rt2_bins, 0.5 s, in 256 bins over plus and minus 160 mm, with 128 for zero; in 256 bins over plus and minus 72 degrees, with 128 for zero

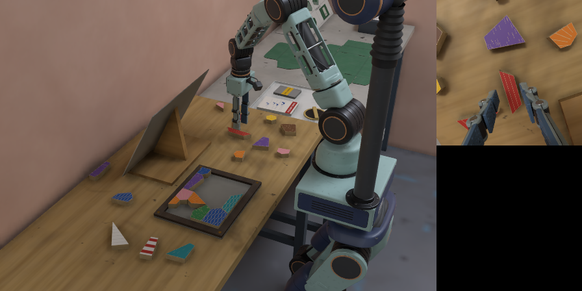R 444 -213 67, -1 0 -100, 9 100 0, 41. Base. Camera -299 1390 1086, 39 -75 -54, -89 -46 -1

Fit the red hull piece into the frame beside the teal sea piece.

0 128 130 109 128 127 129 180 128 128 128
